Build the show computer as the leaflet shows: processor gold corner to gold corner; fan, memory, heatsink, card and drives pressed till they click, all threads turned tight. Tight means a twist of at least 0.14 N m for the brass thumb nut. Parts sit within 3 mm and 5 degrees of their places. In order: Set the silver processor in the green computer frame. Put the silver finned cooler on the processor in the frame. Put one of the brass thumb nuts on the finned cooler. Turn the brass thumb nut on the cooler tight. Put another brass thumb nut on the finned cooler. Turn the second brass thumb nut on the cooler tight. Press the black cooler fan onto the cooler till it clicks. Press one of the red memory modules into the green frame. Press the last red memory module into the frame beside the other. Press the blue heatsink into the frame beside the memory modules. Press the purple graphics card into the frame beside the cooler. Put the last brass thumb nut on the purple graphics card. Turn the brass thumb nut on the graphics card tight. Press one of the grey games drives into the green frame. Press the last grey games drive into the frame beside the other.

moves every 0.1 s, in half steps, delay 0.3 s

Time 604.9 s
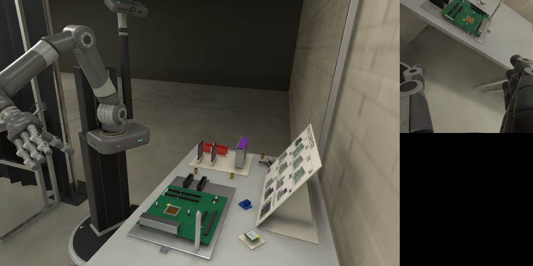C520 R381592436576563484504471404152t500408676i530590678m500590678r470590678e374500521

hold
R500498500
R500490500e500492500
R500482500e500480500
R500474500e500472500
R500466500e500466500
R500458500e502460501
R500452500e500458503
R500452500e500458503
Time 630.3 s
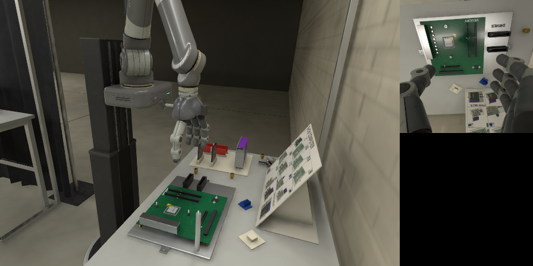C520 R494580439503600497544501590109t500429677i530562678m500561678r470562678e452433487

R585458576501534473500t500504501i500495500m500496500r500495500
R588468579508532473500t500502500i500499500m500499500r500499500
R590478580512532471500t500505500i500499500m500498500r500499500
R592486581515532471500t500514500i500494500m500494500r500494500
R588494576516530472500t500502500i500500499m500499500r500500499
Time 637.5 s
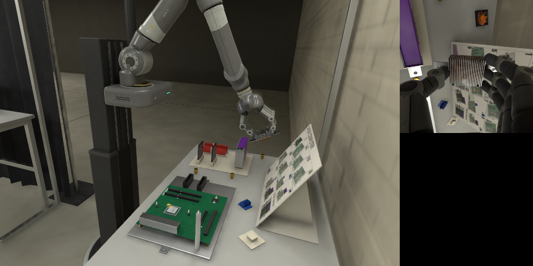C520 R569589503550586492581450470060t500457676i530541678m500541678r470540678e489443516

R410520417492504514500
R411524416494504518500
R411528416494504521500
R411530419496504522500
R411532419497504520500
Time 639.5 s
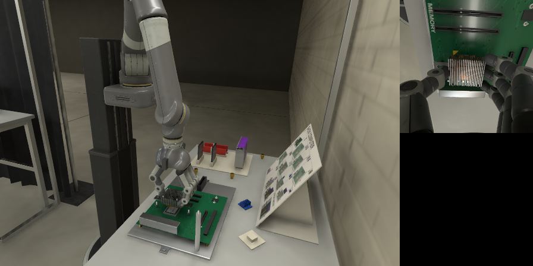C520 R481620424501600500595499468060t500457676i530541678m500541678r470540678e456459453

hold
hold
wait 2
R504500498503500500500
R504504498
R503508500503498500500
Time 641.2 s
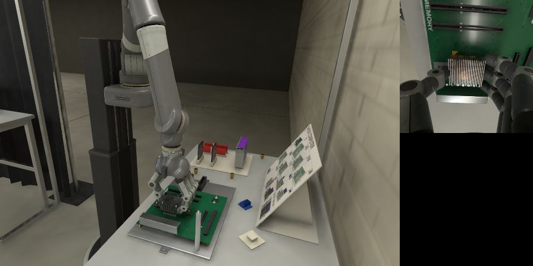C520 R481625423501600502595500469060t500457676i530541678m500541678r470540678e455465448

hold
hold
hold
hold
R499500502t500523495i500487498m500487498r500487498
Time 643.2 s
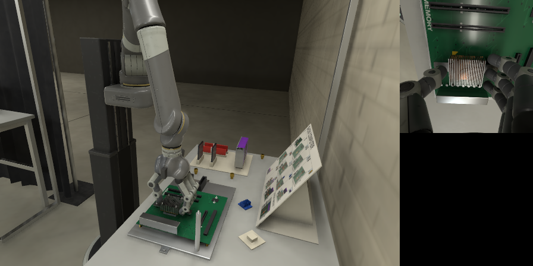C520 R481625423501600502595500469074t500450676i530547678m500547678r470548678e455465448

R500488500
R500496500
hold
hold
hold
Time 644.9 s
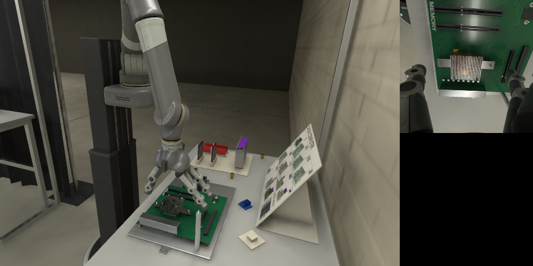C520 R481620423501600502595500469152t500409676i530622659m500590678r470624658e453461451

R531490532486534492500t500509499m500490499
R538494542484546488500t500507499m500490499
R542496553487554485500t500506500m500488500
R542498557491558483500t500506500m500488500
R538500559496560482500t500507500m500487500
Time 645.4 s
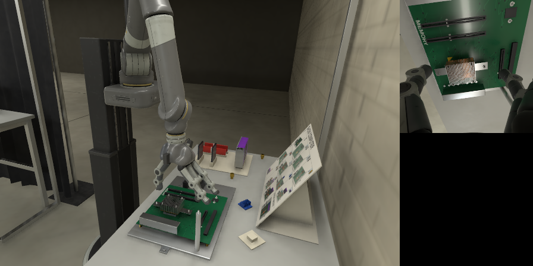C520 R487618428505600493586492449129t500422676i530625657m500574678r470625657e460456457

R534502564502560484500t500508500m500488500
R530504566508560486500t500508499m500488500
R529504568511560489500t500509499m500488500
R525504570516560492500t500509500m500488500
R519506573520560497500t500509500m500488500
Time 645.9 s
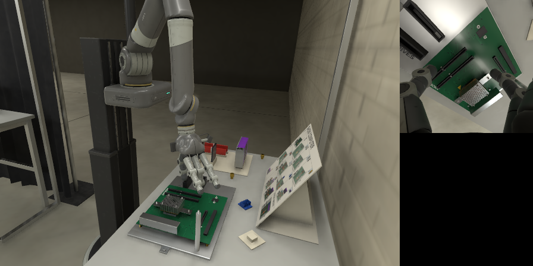C520 R498617444513598483542479411101t500431676i530625657m500556678r470625657e475453470

R515508575519560502500t500510500m500488500
R511508577518560506500t500510500m500488500
R507508579515560509500t500510500m500489500
R502510580513560510500t500512500m500495500
R498510584508562509500t500512500m500496500
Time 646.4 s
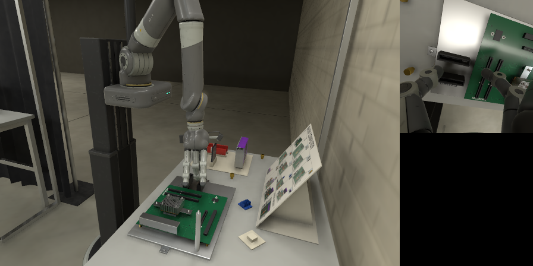C520 R503619464509599492483493402070t500444676i530625657m500538678r470625657e483453477

R494512584504560508500t500512500
R490514578499554507500t500512500
R489514567499544504500t500501500m500498500
R488512554498536503500t500502499i500497502m500494498r500498502
R489512540499526502500t500504500i500499500m500500501r500499500
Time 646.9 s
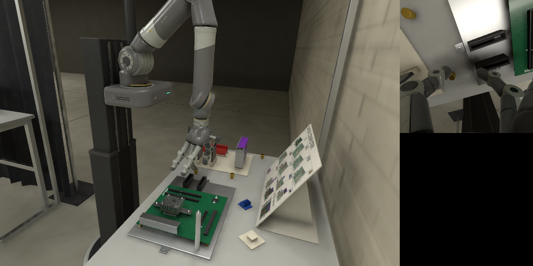C520 R503622487498600498431497428046t500460676i530625657m500529678r470625657e496454494

R494514528499516502500i500501499m500501501
R498510516500510500500m500503501r500501499
R499504507t500501500i500501500m500499499
Rt500503500m500501500r500505496
Rr500505496
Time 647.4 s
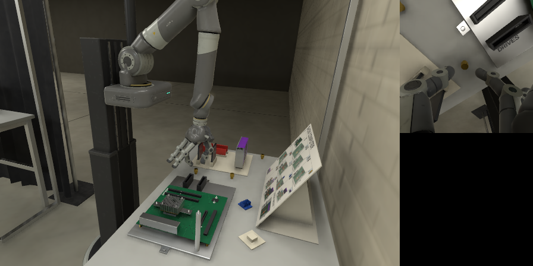C520 R500626499495600497414494449038t500466676i530625657m500528678r470620661e501458499

Rr500503497
Rr500501499
hold
R500506500m500499500
R498520499t500503499i500499501m500494498r500500499
R497530498499498502500t500503500i500500499m500496500r500502498
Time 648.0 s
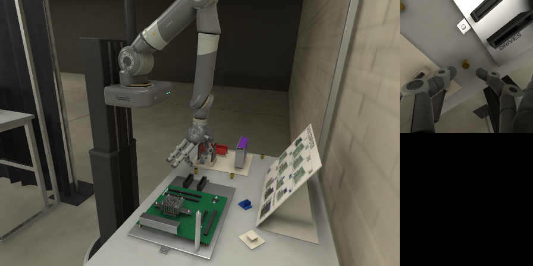C520 R500626500495600497413495450036t500469676i530625657m500528678r470623658e501458497

R498536496t500502500i500499500m500497500r500502498
R498532499t500504499i500498502m500494499r500501499
R499524502t500501500i500503497m500499500r500503497
R500514500t500503500i500503497m500495499r500502498
Rt500501501i500504496m500502501r500505496
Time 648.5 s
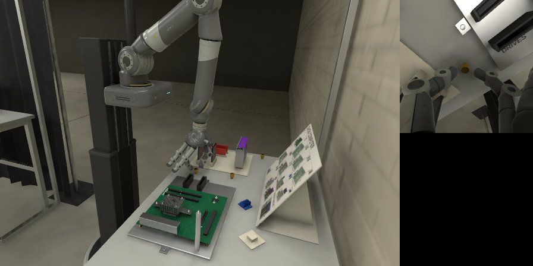C520 R500632499495600497414494449030t500472676i530621660m500524678r470621660e504465491

Rt500501500m500498500r500504496
R500500500m500503501r500505496
hold
Rt500504500m500496500
Rm500495500
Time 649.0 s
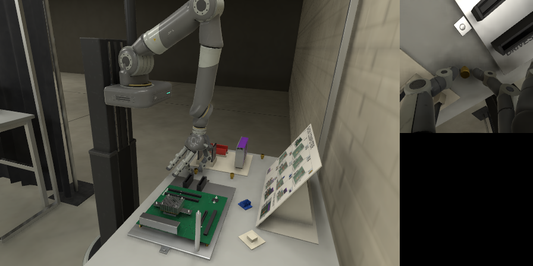C520 R500636499495600497414494449024t500474676i530619662m500521678r470622659e505469487

Rm500495500
Rt500504500m500495500
Rt500504500m500495500
Rt500499500m500499500
Rt500502499i500504496m500495498r500498502
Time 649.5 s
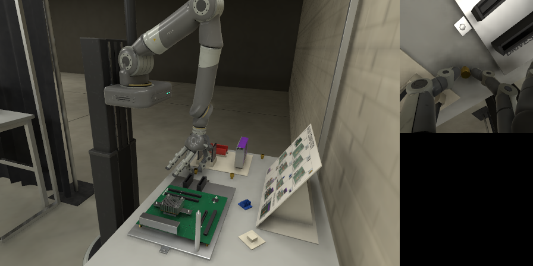C520 R500636499495600497414494449018t500477676i530620661m500518678r470625657e505469487

Rt500505498i500500499m500491496r500494505
Rt500507498i500496503m500490496r500493506
Rt500507498i500494504r500493506
Ri500495503r500492506
Ri500498502r500492506
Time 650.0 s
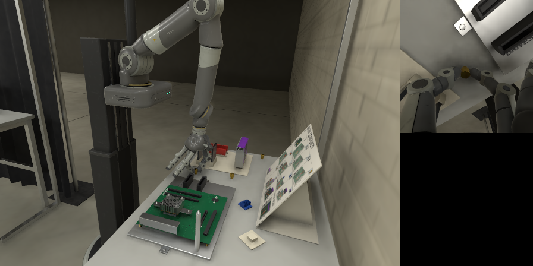C520 R500636499495600497414494449014t500478676i530617664m500515678r470621660e505469487

Ri500501499r500492506
R500488500i500502499r500492505
R500468500
R501450483501494498500i500497502r500497502
R499436456501486498500i500498501r500495502
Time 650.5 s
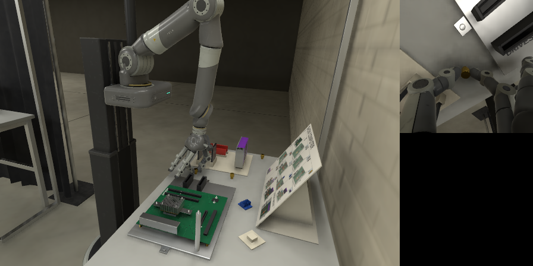C520 R500636499495600497414494450013t500479676i530608670m500515678r470611668e505469487

R496434426501476498500
R495442402502468497500i500499501r500497502
R487456389501462496500i500497502r500495502
R478468384498460493500
R470476386493458492500i500501499r500498501
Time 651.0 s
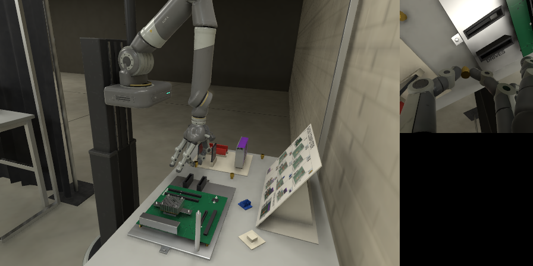C520 R499620487497600497422496438013t500479676i530606671m500515678r470601673e496454496

R463482391489458494500i500501499r500497501
R454486396488456496500
R445492397487454500500i500497501
R436500400491454505500
R429508409497456510500i500496502
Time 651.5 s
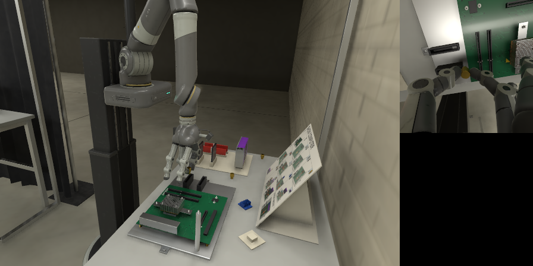C520 R492613456505600493452496412013t500479676i530605672m500515678r470596676e478447481

R430516423501462511500i500495503
R438522439505468509500
R452526458507476508500
R470528477504486505500
R486524489502494501500
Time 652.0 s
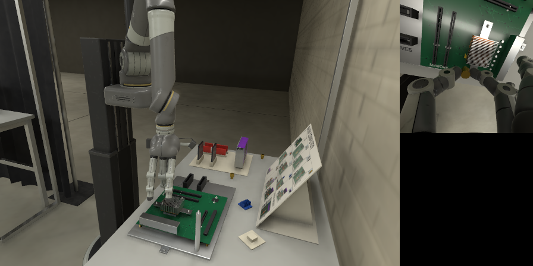C520 R473615432502600491493491401013t500479676i530599675m500515678r470594676e464450466

R495512496
hold
hold
hold
hold
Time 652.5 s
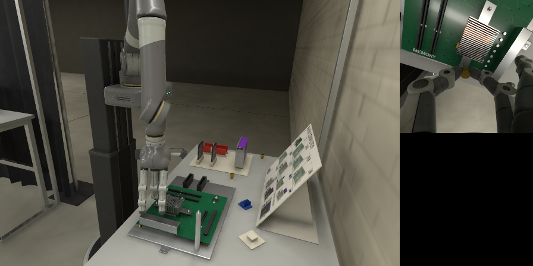C520 R467620427501600495503495400013t500479676i530597676m500515678r470594676e460456457

R499506502498500506500
R500510503495500509500
R503512502497500508500
R502514501
R497514500499500502500
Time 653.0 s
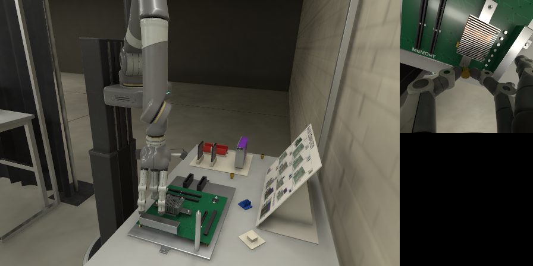C520 R467621427498600494503494400013t500479676i530597676m500515678r470594676e462457458

R500512500
R502510501
R500510503500502500500
R498506499500516500500
R500502500500530500500
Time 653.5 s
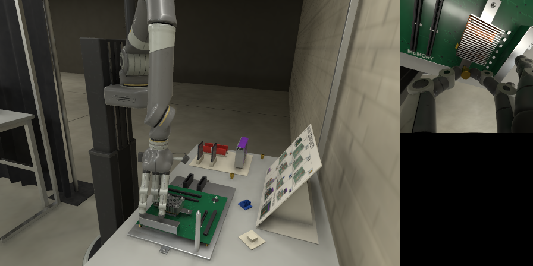C520 R467624427495600492503492400013t500479676i530597676m500515678r470594676e468460458

R500502500500536500500
R500502500500536500500
R500502500500536500500
R500502500500536500500
R500502500500536500500
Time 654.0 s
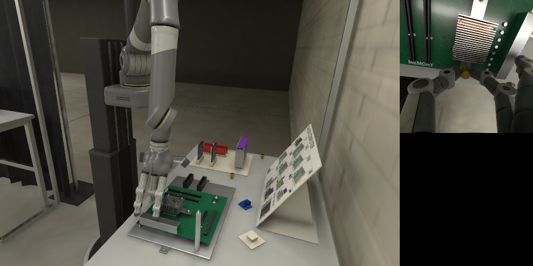C520 R467625427494600493481492402013t500479675i530597676m500515677r470594676e471461458

R500502500500536500500
R500502500500536500500
R500502500500534500500
R500500500500522500500
hold
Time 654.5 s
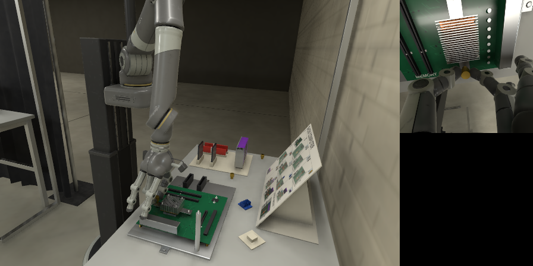C520 R467625427492600496449492414013t500479675i530597676m500515677r470594676e474462460

hold
Rt500505498m500494498
Rt500502499m500498499
Rt500499500m500501500
Rt500498500m500502500
Rt500496500m500503500
Rt500496500m500503500
Ri500503498m500504500r500504498
Rt500499500i500514491m500504500r500515492
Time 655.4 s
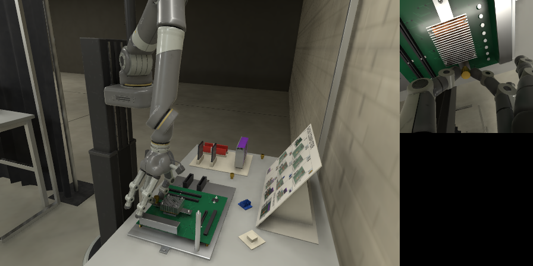C520 R467625427492600497438492422016t500478676i530597676m500517678r470594676e476463461

Ri500520487r500520489
Rr500519488
Ri500513490r500514490
Ri500509493m500501500r500510492
Rr500507494
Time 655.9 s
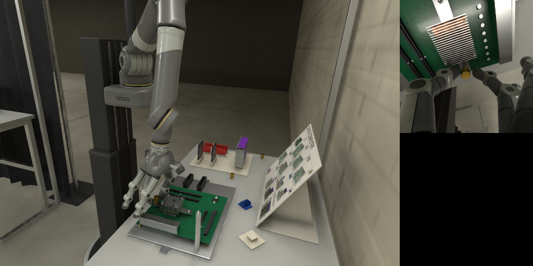C520 R467625427492600497438492422025t500475676i530609669m500522678r470607670e476463461

Ri500503497
R500498500i500501499
R500488500r500501499
R500474500501500498500
R498470503505500491500
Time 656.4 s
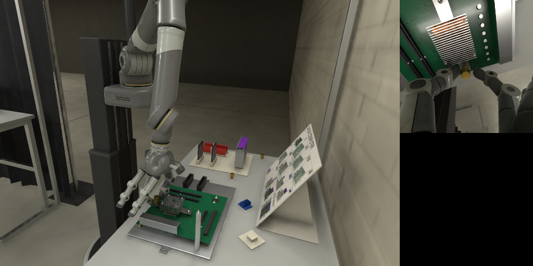C520 R467625427492600497438492422026t500474676i530624658m500523678r470623658e476463461

R496472505507498485500
R497480508508488486500
R501490511510478490500
R509496517513470493500
R510496520516466492500
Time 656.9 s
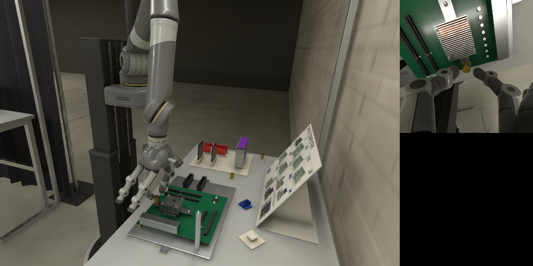C520 R467619428497600499439498421026t500474676i530625657m500524678r470624657e468457461

R505496516513472493500
R501498511508474496500
R495502509504446498500
R486504505503414500500
R480502500502400501500
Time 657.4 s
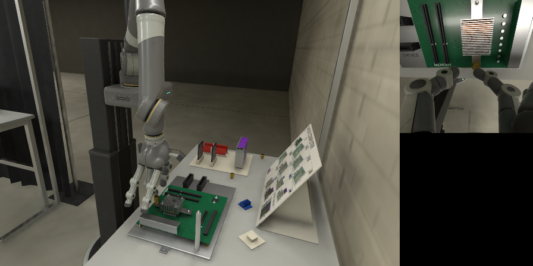C520 R468617432504599511462511408026t500474676i530625657m500524678r470624657e459456458

R479500494500398500500
R482500491500398500500
R485500491500396503500
R487500487500398503500
R489498484500398500500
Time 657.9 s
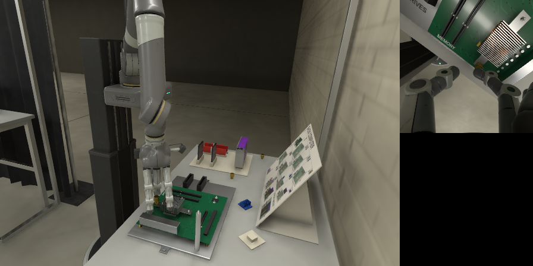C520 R465618433495599512537513408026t500474676i530625657m500524678r470624657e458456456

R492498481500398500500
R497500480499398502500
R503500480499398502500
R506500482500398500500
R508500483500398500500
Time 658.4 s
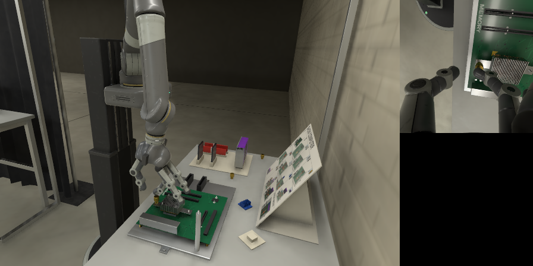C520 R461618429486599503597514482026t500474676i530625657m500524678r470624657e457456457

R509500485499398502500
R515500487499398502500
R517500491500398500500
R518498493500398500500
R518500496500406500500
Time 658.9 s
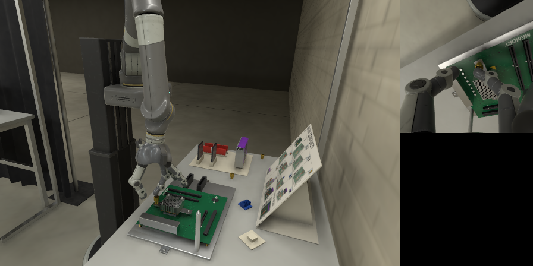C520 R463618423490599490567514573026t500474676i530625657m500524678r470624657e456455457

R513510500500442500500
R503518500501490498500
R493514499500546497500
R484506498498592499500
R482506501499610502500m500502502
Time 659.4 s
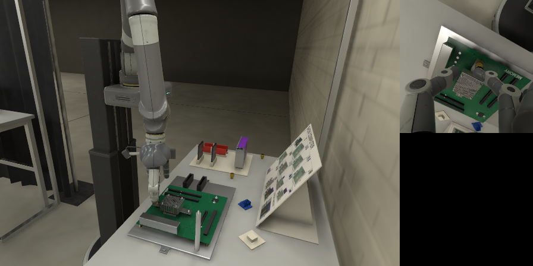C520 R467619422500599486489514598026t500474676i530625657m500524678r470624657e452456455

R479506507499614502500m500503503
R481504511497614500500m500504503
R483506515499614502500m500505503
R487506517499616502500m500505503
R491506521500614500500
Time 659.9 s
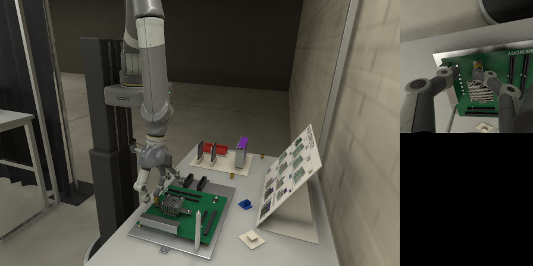C520 R464620424491599489560514578023t500474676i530625657m500521676r470624657e457457456

R497506523500612500500m500506504
R502508524502614501500m500507504
R506508522502614501500
R510508520502614501500m500508503
R515508517502614501500m500509503
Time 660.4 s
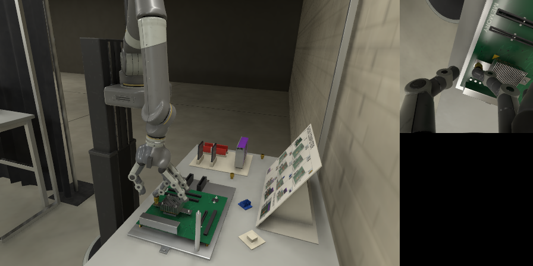C520 R461620428487599501598513485023t500474676i530625657m500521677r470624657e459457456

R519508515502612501500
R521508509500612500500m500510503
R524508506501614498500m500511504
R523508500501614498500m500512504
R522508494501614498500m500512504
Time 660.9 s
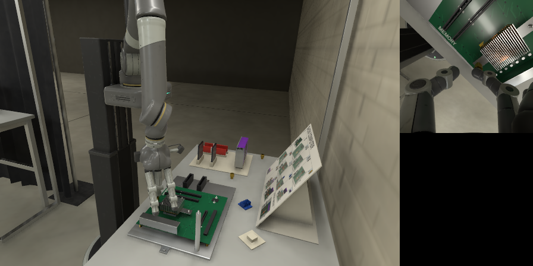C520 R465620433495599512533513407023t500474676i530625657m500520677r470624657e460458456

R520508490501612498500m500513504
R518508486501612498500
R515508481501614498500m500513504
R512508479500614497500m500514504
R504508478498612499500
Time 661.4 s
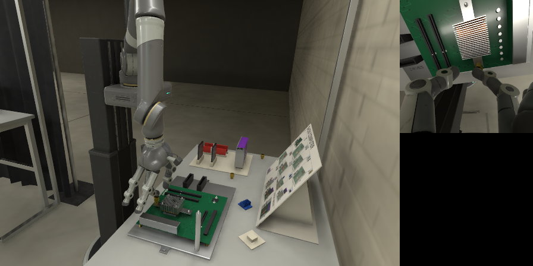C520 R470620432508599510434513426023t500474676i530625657m500521677r470624657e460457456

R498508476500612500500m500514504e501504498
R494508478500614497500e502504497
R489508479500612497500e512504501
R486508482500606500500e519506505
R485508486499600502500m500515505e528508509
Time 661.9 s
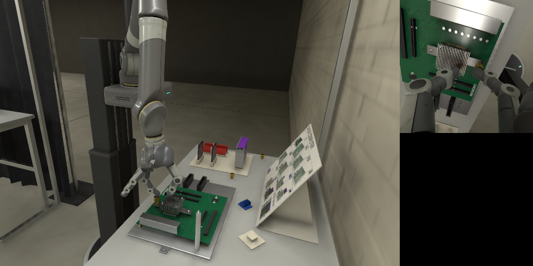C520 R473620427512599497403513522024t500474676i530625657m500522677r470624657e463457458

R484508488497590500500m500516505e536510513
R483506492498580499500e540512513
R485506493500574500500m500517505e545514517
R485508496499574502500e556520523
R484508501499574502500m500518505
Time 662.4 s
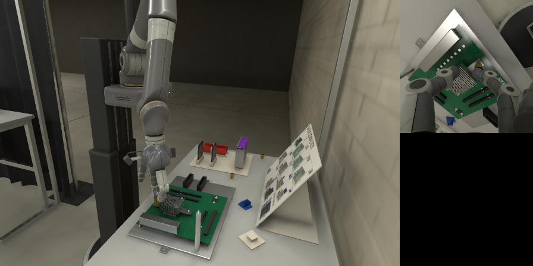C520 R469620423505599487463514592024t500474676i530625657m500521677r470624657e471457462

R485508503499576502500
R488502503499560502500
R493492502499528502500
R498490503
R500494503
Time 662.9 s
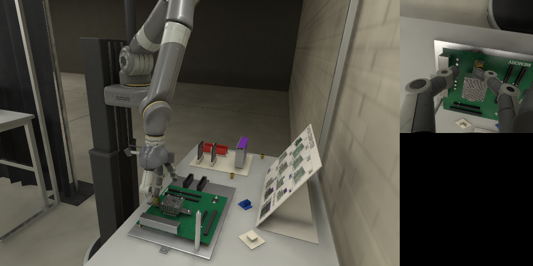C520 R465620422496599487531514594025t500474676i530625657m500523678r470624657e487462470

Rm500502500
Rm500490497
Rm500486496
Rm500488497
R501500498500496500500
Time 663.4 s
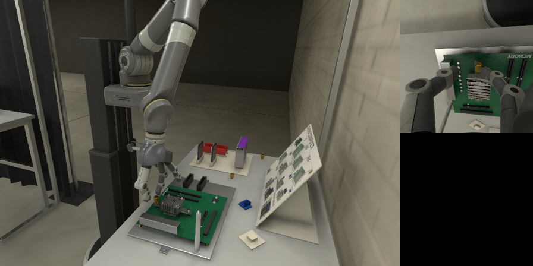C520 R464618423494599487542514590041t500474676i530625657m500539682r470624657e491463474

R507500498500466500500
R514502495501436498500
R514502495500422497500e415470452
R514500498498418499500e410472453
R514498501500416500500e418480462
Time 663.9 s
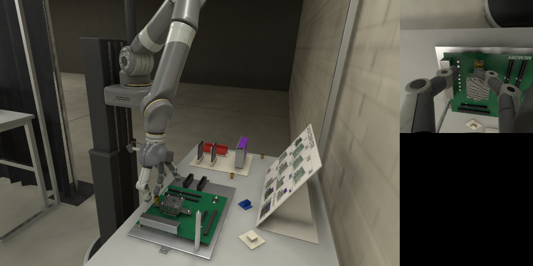C520 R465618422495599487532514594027t500474676i530625657m500525679r470624657e488461472

R518498506501410498500e423486466
R518500509501400498500e430492469
R513500513500394500500
R512500517501392498500
R511500519501392498500
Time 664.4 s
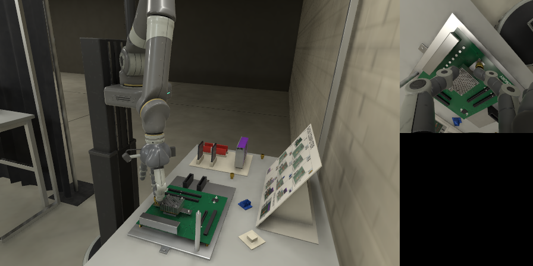C520 R470618422506599487455514588027t500474676i530625657m500524679r470624657e467456462

R505500519501392498500
R498500522501394498500
R496500522500394500500
R493500519500394500500
R489500517502392501500
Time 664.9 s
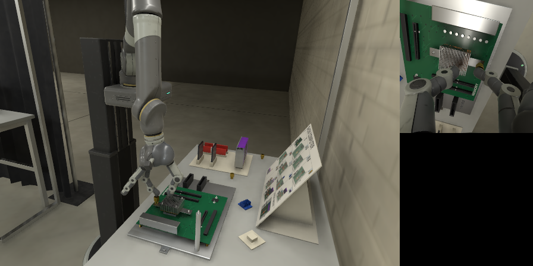C520 R473618427514599499401514505027t500474676i530625657m500524679r470624657e457455457

R485500513502392501500
R481502511502392501500
R479500507500394500500
R480500503500394500500
R480500497502394501500
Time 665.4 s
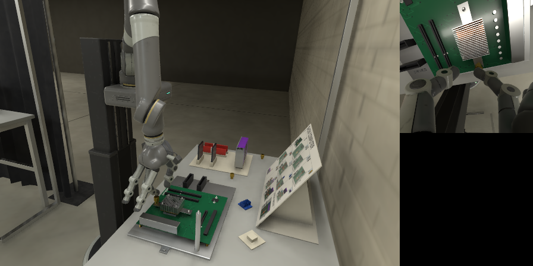C520 R470618432508599511446514417027t500474676i530625657m500524679r470624657e454456455

R479500494500394503500
R482500491499392502500e498500499
R484500488500392500500
R487500485499394502500
R492500481499394502500
